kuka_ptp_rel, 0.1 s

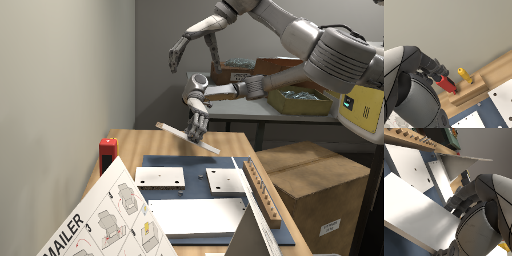R joints 39 50 -37 81 -66 61 77, 643 -160 110, 40 37 -84, -32 91 25, 59, tips 12 13 134, 25 88 135, 6 89 135, -11 89 131. L joints 93 47 -58 107 69 -96 76, 671 68 408, 0 0 -100, -100 0 0, 104, tips 9 10 133, 25 -112 135, 6 -113 135, -11 -113 131. Torso joints 683. Base. Camera 805 1023 590, -13 -93 -35, -99 12 6

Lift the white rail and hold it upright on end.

R: PTP_REL {A1 -2.01, A2 -0.51, A3 1.91, A4 1.10, A5 1.02, A6 -0.94, A7 -3.91}
R: GRIP(44.7)
